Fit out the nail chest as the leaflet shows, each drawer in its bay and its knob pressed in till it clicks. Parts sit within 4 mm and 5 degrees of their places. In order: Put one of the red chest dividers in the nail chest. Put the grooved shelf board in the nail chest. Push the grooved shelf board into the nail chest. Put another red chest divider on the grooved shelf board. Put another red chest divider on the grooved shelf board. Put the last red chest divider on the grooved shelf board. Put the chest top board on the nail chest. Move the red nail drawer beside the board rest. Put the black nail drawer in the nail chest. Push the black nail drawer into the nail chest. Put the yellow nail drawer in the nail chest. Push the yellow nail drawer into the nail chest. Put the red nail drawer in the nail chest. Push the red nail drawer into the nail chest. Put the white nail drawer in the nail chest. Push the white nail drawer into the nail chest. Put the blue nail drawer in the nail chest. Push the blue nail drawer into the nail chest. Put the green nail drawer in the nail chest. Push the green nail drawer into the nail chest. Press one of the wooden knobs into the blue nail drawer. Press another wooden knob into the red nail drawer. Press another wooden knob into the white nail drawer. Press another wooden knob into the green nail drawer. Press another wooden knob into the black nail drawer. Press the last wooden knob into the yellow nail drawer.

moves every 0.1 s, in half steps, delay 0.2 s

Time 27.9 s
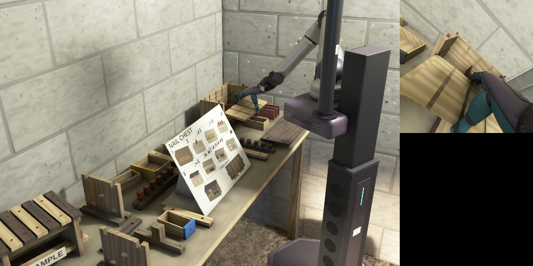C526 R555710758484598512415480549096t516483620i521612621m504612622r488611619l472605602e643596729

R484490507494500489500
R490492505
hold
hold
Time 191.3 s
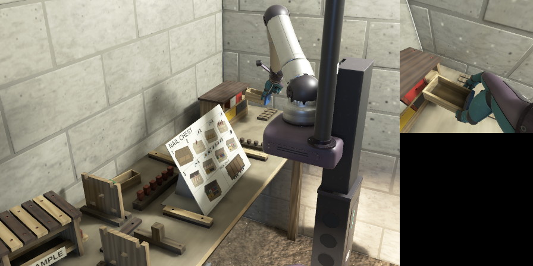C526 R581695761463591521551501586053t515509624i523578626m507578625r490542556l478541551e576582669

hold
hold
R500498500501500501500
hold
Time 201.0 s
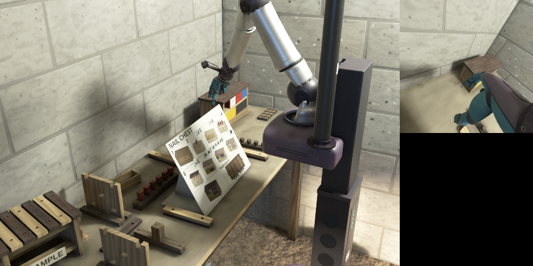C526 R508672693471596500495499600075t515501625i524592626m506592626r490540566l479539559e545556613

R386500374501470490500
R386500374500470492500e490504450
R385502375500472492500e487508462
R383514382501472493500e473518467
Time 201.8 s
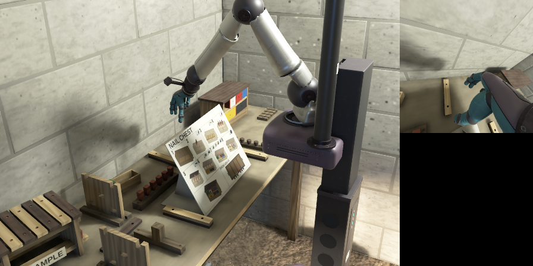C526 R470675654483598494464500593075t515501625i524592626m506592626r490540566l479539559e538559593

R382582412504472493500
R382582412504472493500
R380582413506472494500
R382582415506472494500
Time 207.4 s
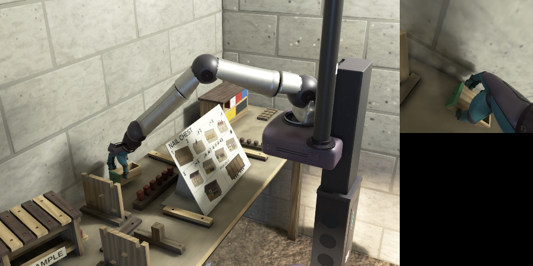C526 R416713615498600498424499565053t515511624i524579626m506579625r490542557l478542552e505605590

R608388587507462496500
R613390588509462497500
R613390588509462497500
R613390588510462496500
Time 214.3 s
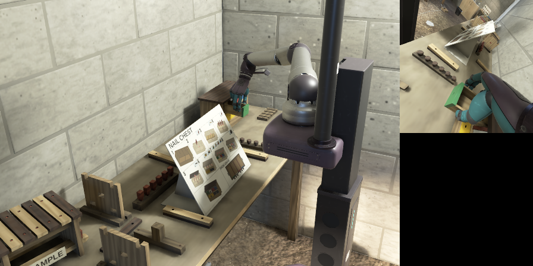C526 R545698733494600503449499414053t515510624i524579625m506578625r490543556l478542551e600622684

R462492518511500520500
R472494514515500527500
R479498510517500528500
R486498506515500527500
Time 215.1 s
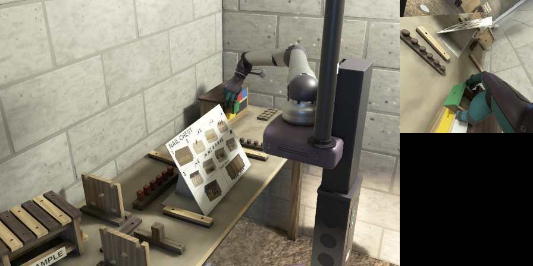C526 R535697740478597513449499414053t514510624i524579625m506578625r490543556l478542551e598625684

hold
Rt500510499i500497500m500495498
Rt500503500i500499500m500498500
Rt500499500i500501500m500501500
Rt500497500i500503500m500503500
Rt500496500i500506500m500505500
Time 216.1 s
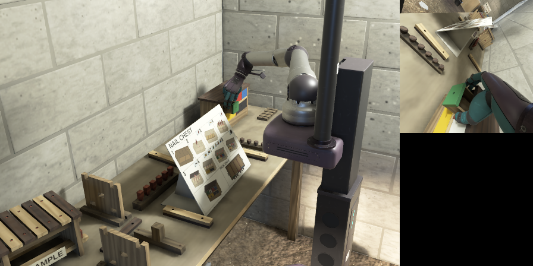C526 R534696740476596513449499414067t514504625i524586625m506585625r490543557l478541552e599625684

R514492489504500504500r500501503l500500503
R527486482507500510500r500500502l500500502
R541488476514500520500r500500502e599486478
R548498472517500528500t501500500i499500500e618500468
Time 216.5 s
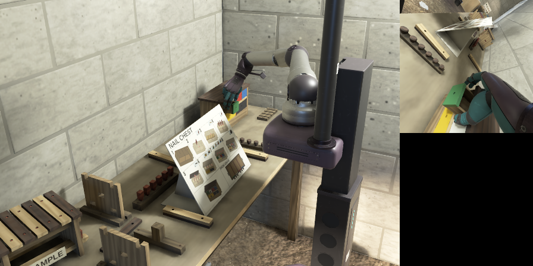C526 R535696740475596514449499414075t514501625i524592625m506592625r490541563l478540557e600624684

R551506469521498535500r500499501l501500501e625512461
R548508466521494535500r500499501e613526461
R536508465515480527500e571528475
R520508463507466516500r500500501e521524493
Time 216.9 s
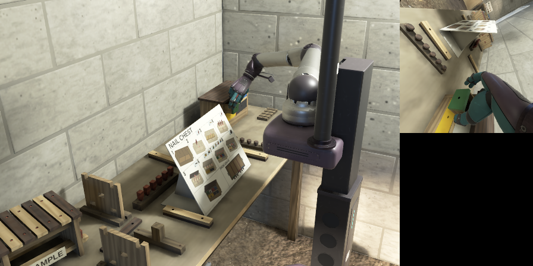C526 R541695736463590522449500414075t515501625i524592625m506592625r490541565l478539559e617623680

R507508465503456506500
R499510467501454501500
R486506472500462500500
R469506477500472500500
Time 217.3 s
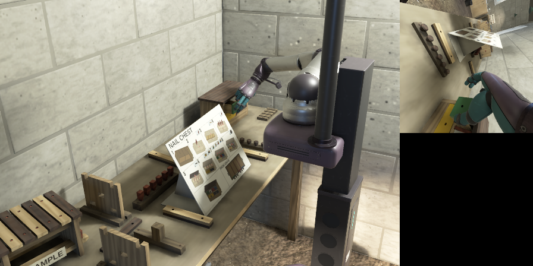C526 R545697731449584521462500407075t515501625i523592625m506592625r490540566l479540559e625627677

R452506494500484500500
R438504511
R439502521500496500500
R446500522
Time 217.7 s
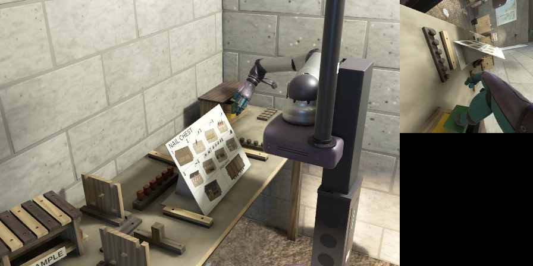C526 R542698727446584512479500402075t515501625i523592625m506592625r490540566l479540559e619628680

R460498520
R472496514
R483496508
hold
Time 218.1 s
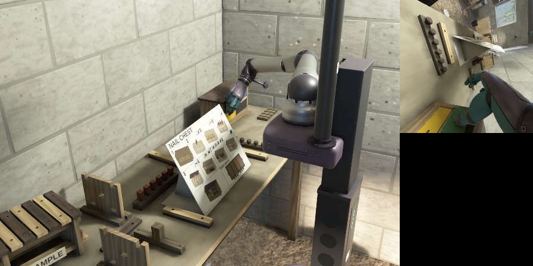C526 R532699731446584510482500402075t516502625i523592625m506592625r490540566l479540559e608630683

Rt499499500
Rt498499499
Rt497498499
hold
R507496493t496497500
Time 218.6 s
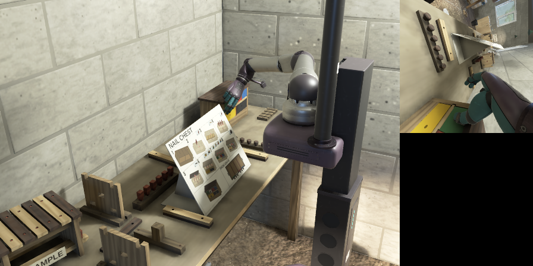C526 R530698732446584511481500402073t517504624i523592625m506592625r490540566l479540559e606631683

R523490483500500500500t496496500
R535486476
R544484473
R537486478t501501500
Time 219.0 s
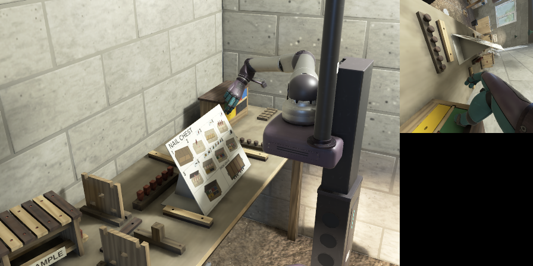C526 R532698731446584510481500402076t514501624i523592625m506592625r490540566l479540559e607630683

R523492483499500499500
R510494490t502501500
hold
hold
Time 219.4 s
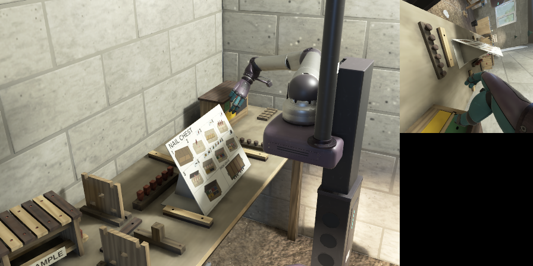C526 R537696728446584510481500402075t514501624i523592625m506592625r490540566l479540559e614627681

hold
Ri500501500m500499500
Rt500497500i498504500m499487497
Rt500492500i495509500m498465482
Rt500488499i493511499m499458463
Rt500490499i494509499m501469455
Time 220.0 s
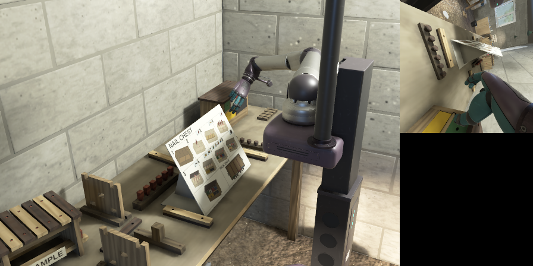C526 R537696728447584510481500402074t515501624i523593625m506588625r490540566l479540559e614627681

hold
hold
Rm501499496
hold
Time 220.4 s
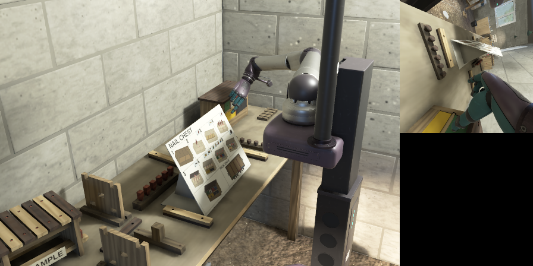C526 R537696728447584510481500402071t515488623i516605624m506544578r490540566l479540559e614627681

Rm500500499
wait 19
R501492496503512500500t500516501i500488501e528498489
R500484492506526500500e551484480
R500472489511544500500t500514500i500487500
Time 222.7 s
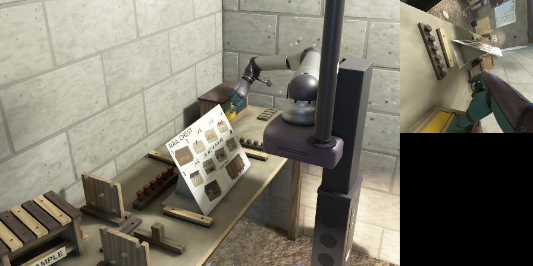C526 R537696728447584510481500402070t515489623i515604624m506544574r490540566l479540559e614627681

R499464484514558500500t500512500i500489500
R497456483514568500500t500514500i500487500
R497454480516574501500t500514500i500487500
R496452482516578501500t500511500i500488500
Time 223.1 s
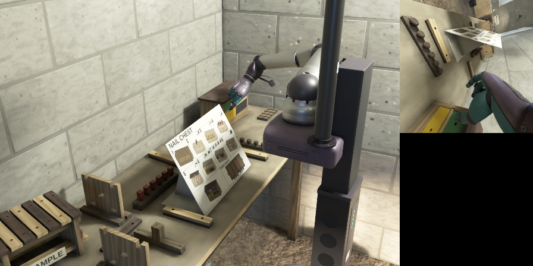C526 R537692728452583528458506409040t515509624i515586625m506544574r490540566l479540559e624622677

R496454482516578501500t500507499i500492499m500500499r500500499
R494454483516578501500t500499500i500496500m500500501r500499500
R494454483518578502500t500501500i500496500m500500501
R492452483518578502500t501514497i501484496m500500498r500500498l500500499
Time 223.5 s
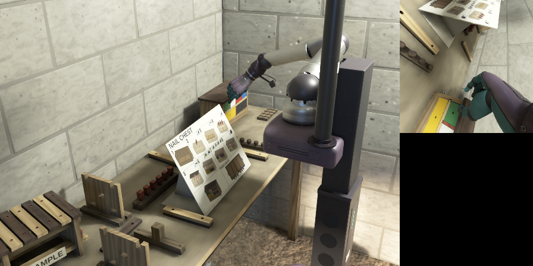C526 R537685726469580552424512436020t515522624i515572625m506543574r490540566l479540559e634608668

R492452483518578504500t500502500i499500500m500501500r500501500l500499500
R490448484520578509500i499505501m500500501
R493444487521578513500r500500501l500500501e302346414
R494436491525578514500e300378406
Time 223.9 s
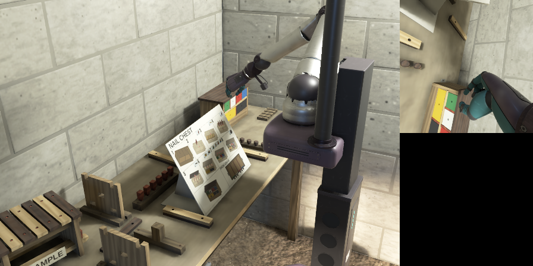C526 R536678724495575566405516475012t515527623i515566624m506544573r490540565l479539559e623581661

R496434493527578516500
R497432494527578516500
R497436491525578514500
R496442487525576514500
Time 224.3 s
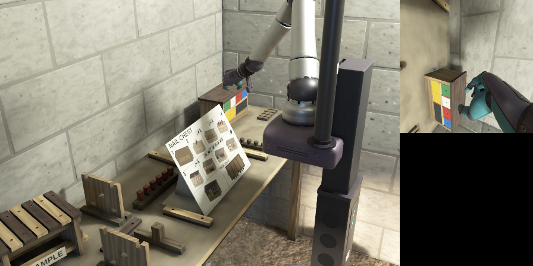C526 R536669723520567572402509519019t515523624i515571625m506543575r490540566l479539560e593559648

R496450479524576516500e413492457
R496468465523576517500e428504478
R499488453520576520500e434516498
R497516452518576521500e428532521
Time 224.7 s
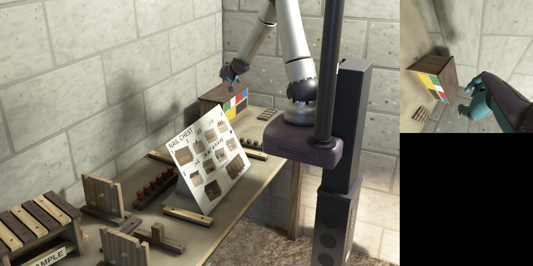C526 R536659721543560567418494558019t515523624i515571625m506543575r490540566l479539560e573554636

R497538458515574524500
R496564470514574526500
R496580482513574527500
R499590490511574528500
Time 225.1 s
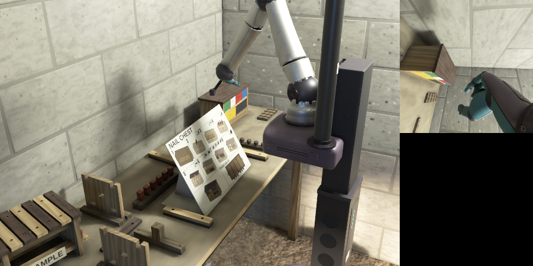C526 R536661714561561551451478584019t515523624i515571625m506543575r490540566l479539560e562557638

R499596493510574530500
R501606493503572531500
R503618492496572533500
R504634493487568535500
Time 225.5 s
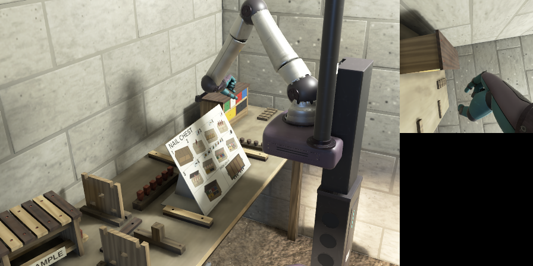C526 R536675711567569529493468594019t515523624i515571625m506543575r490540566l479539560e550570648

R507644493479564535500
R507646493472552534500
R507636493467540530500
R504614493470528524500
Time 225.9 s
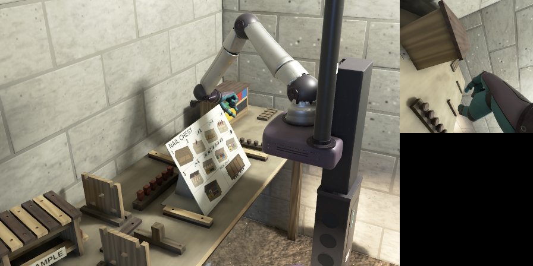C526 R536697709558581499534477591019t515523624i515571625m506543575r490540566l479539560e545585659

R504588493476518518500
R503554494484510513500
hold
R501508499
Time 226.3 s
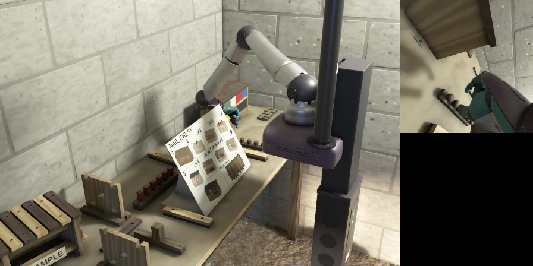C526 R536714707546586479549495587019t515523624i515571625m506543575r490540566l479539560e548599668

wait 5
R503500500
hold
hold
R503516500
R503534500
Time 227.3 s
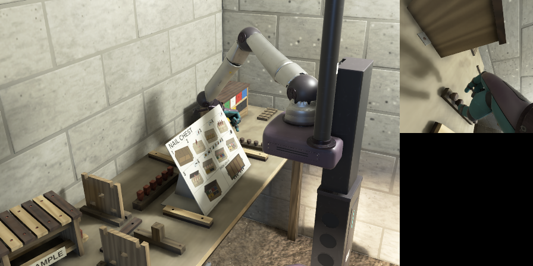C526 R537718707543587475551500586019t515523624i515571625m506543575r490540566l479539560e549601670

R503546500
R501546501
R501532501
hold
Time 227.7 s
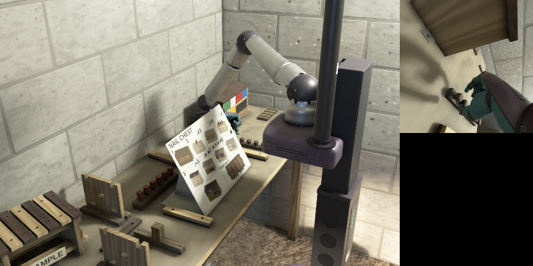C526 R537723707543587475551500586019t515523624i515571625m506543575r490540566l479539560e548604671

hold
Rt500505500i500495500
hold
Rt500505500i500494500
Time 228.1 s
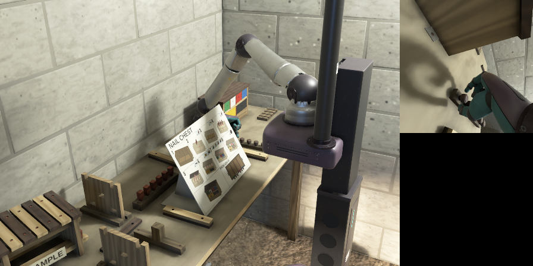C526 R537726707543587475551500586019t515523624i515571625m506543575r490540566l479539560e548608672

Rt500504500i500494500
Rt500503500i500494500
Rt500503500i501494500
Ri501496498m500500499
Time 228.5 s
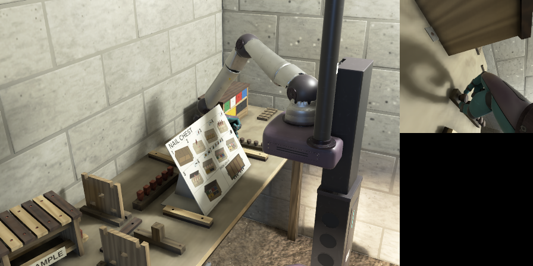C526 R537727707543587475551500586010t515529624i515564626m506543575r490540566l479539560e548608672

Rt501510497i502490496m500500497r500500498l500500498
Rt501517495i502485495r500500497l501500497
Rt502518494i502485495m500500497r500500497
Ri502484495m500500497r500500497l501501497
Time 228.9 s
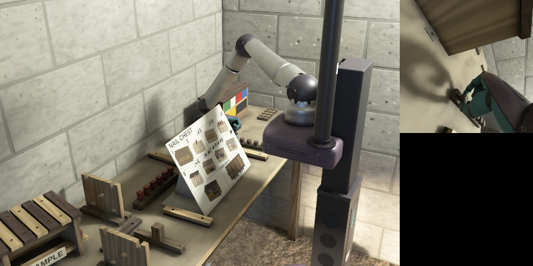C526 R537726707543587475551500586008t515529624i516561625m506544573r490540565l478539559e548608672

Rm500500497r500500497
Rm500500497r500500497l500500498
Rm500500497r500500497l500500498
hold
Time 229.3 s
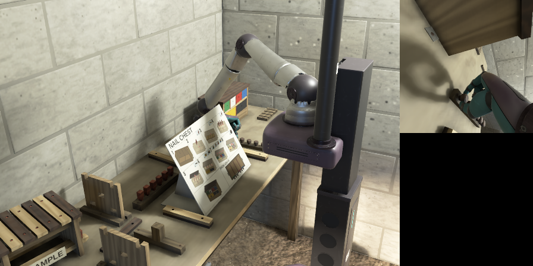C526 R537727707543587475551500586007t515530624i515562625m506544569r490540561l479540555e548608672

Rm500500497r500501497l500501498
hold
R503482500m500500497l500501498
R504456501500500503500m500501498r499501499
R514434520507500516500
R531428548520500534500
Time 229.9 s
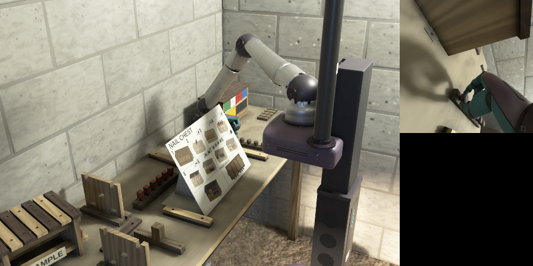C526 R537725707543587475551500586007t515531624i515562625m506544564r490541557l478541552e548607672

R549434578531500551500t503516495m500500499r500502499
R559440596538502564500
R564444605541502570500
R566446606541500572500e603432491
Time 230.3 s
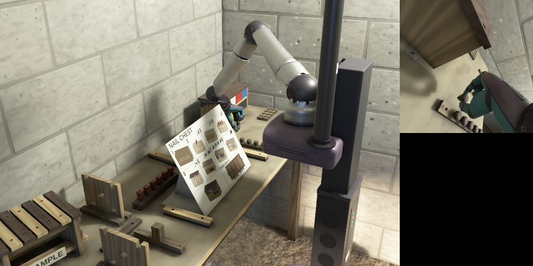C526 R541715716526595485551500586007t515530624i515562625m506545563r490543556l478541551e556595671

R565450602542500571500e600452493
R562454596539500568500e609474502
R559460591538500567500e637502513
R559462591536500565500e679534522
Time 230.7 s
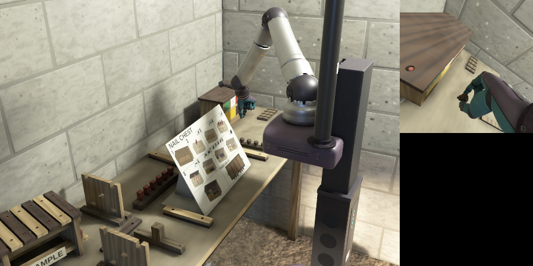C526 R550707735488599509552499586007t515530624i515562625m507545563r490543556l478541551e573583669

R557464595538500567500
R555466609541500570500
R553468625542500571500
R547482636539502562500
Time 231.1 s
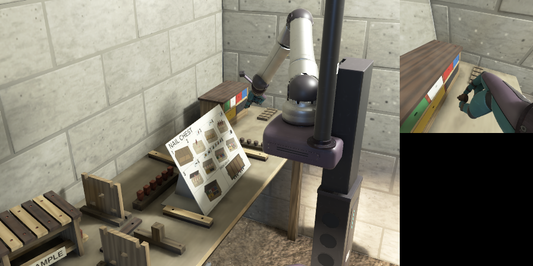C526 R558701750455585527552501586007t515530624i515562625m507545563r490543556l478541551e598585672

R540498640534502551500
R532510623525502537500
R523516598518502527500
R517512559511504517500
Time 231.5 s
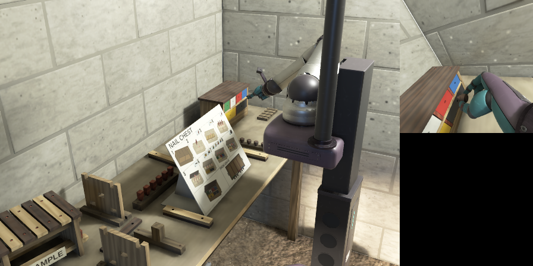C526 R563698772431559540551501586007t515530624i515562625m507545563r490543556l478541551e628611673

hold
R504502510
hold
hold
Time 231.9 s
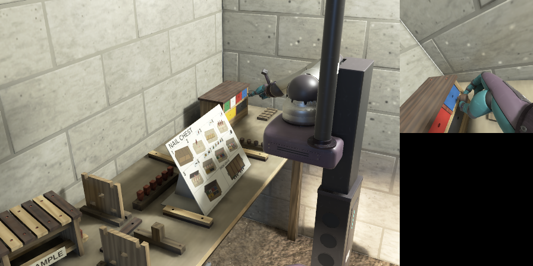C526 R565700782426550544552500586007t515530624i515562625m507545563r490543556l478541551e633629673

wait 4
R500498497
hold
hold
R487492501
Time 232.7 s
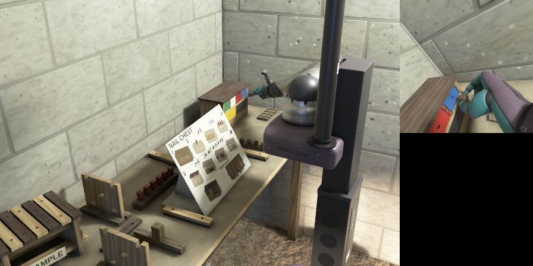C526 R565700782426550545552500585007t515530624i515562625m507545563r490543556l478541551e633631673

R476488504
R474492508501498499500
R482500510
R487504510
R490502507500500500500
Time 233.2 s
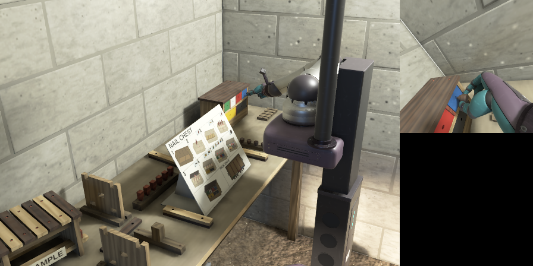C526 R563699783426550545552500585007t515530624i515562625m507545563r490543556l478541551e631629674

R493500504
hold
hold
hold
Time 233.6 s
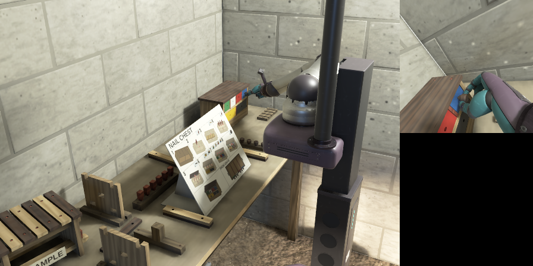C526 R561700785426550545552500586007t515530624i515562625m507545563r490543556l478541551e629630675

hold
R497498497
R494498500
R493498501
R493498501
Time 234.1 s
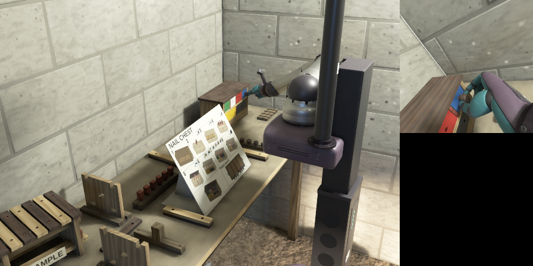C526 R560700785426550545552500586007t515530624i515562625m507545563r490543556l478541551e628630675

hold
hold
hold
Rt502512496i502488496
Rt501504499i501496499
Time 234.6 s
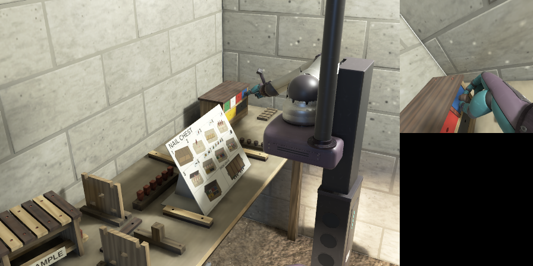C526 R560700785426550545552500586008t515530624i515562625m507545563r490543556l478541551e627630676

Rt500499500i500501500
Rt500497500i500503500
Rt500495500i499505500
Rt500492500i500509500m500499505r500498504l500500503
R501496499t500495500i500507500m500499504r500499503l500499503
Ri500503500m500500506r500498507l501498506
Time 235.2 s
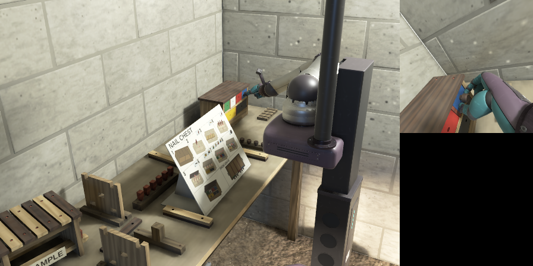C526 R559700785426550545552500586013t515527624i515565625m507545563r490543556l478541551e627630676

R504496496m500500506r500499504
R521498482m500500506r500500504l500500503
R538500459499500499500m500499504r500500502l500500502
R530508422497500494500m500500502r500500502l500500502
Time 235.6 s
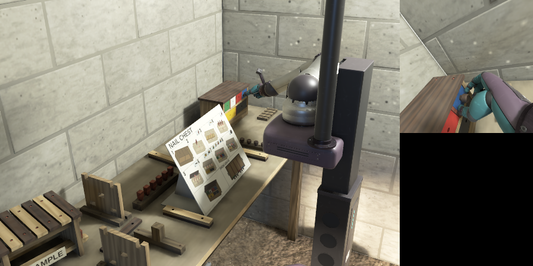C526 R559700785426550545552500586020t515522624i515571626m507544571r490541563l479539557e627630676

R506516387494500489500e540454475
R477526360489500480500r500499501
R463528346483500472500m500500501r500499501
R456530339475498457500
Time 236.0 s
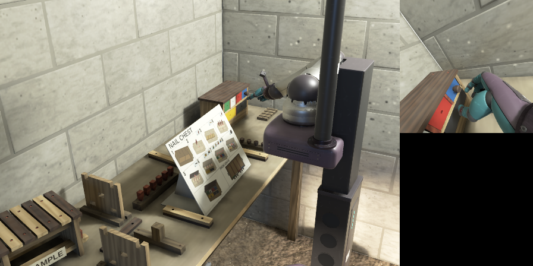C526 R563702773428554544552500585020t515522624i515571626m507543574r490541565l478539559e634627672

R456530339468498447500e378352519
R457528348462500436500e334350517
R460526360459500430500e310364507
R463520374459500428500e298386495
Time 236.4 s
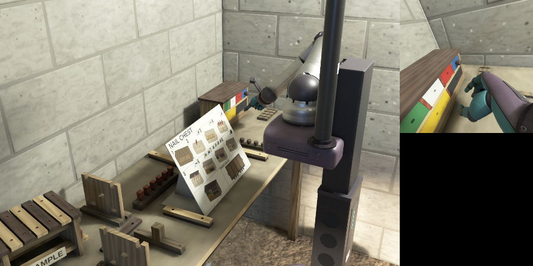C526 R556707748442573535551500586020t515522624i515571626m507543574r490540566l478539559e625608674

R464518387458500426500e305416485
R462516397457500428500e325450482
R462516402457500428500e350482485
R462516408457500428500e373510494
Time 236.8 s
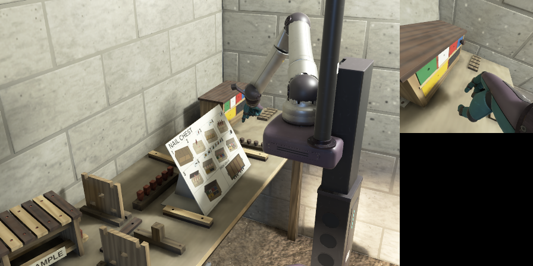C526 R552712728475596516551499586020t515522624i515571626m507543574r490540566l478539559e596589674

R465518414457500428500
R466518421458500432500
R469518429461498438500
R475516440468498450500
